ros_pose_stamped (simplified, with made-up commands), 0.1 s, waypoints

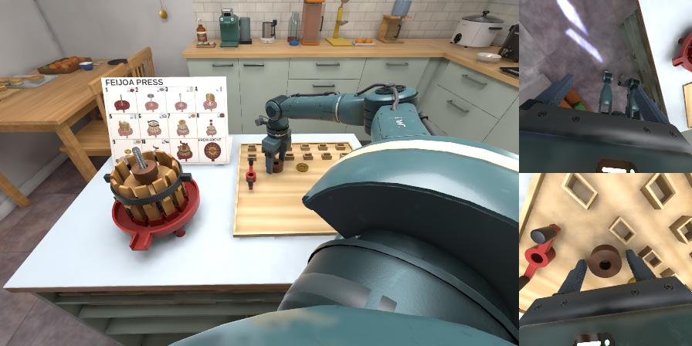R 431 -564 25, -1 -1 -100, 9 -100 0, 72. L 413 225 341, 0 0 -100, 0 -100 0, 110. Base. Head -50 41. Camera 84 -64 511, 49 -58 -66, -76 -65 0
right_pose: {position: {x: 0.4309, y: -0.5639, z: 0.0247}, orientation: {x: 0.999, y: 0.047, z: -0.004, w: 0.002}}
right_gripper: {position: 0.0718}
left_pose: {position: {x: 0.4128, y: 0.2251, z: 0.3414}, orientation: {x: -1.000, y: 0.000, z: 0.000, w: 0.000}}
left_gripper: {position: 0.1100}
base: {forward: 0.0000, left: 0.0000, turn_left: 0.000}
head: {pan: -0.869, tilt: 0.717}

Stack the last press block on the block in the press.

right_pose: {position: {x: 0.4311, y: -0.5637, z: 0.0224}, orientation: {x: 0.999, y: 0.047, z: 0.000, w: 0.001}}
left_pose: {position: {x: 0.4128, y: 0.2254, z: 0.3415}, orientation: {x: -1.000, y: 0.000, z: 0.000, w: 0.000}}
base: {forward: -0.0003, left: -0.0003, turn_left: 0.000}
head: {pan: -0.867, tilt: 0.717}
